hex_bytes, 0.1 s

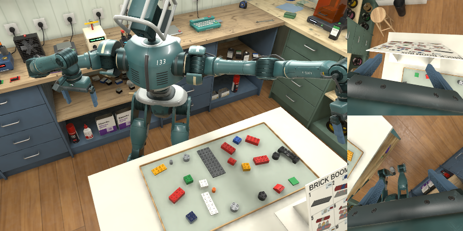R -398 673 807, 0 100 0, -98 0 18, 110. L 567 583 538, 39 85 -37, -90 27 -33, 110. Base. Camera 958, -1 68 73, 100 2 0

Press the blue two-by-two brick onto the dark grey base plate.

8008008008008008000007A98308078037E47E15D1800800800
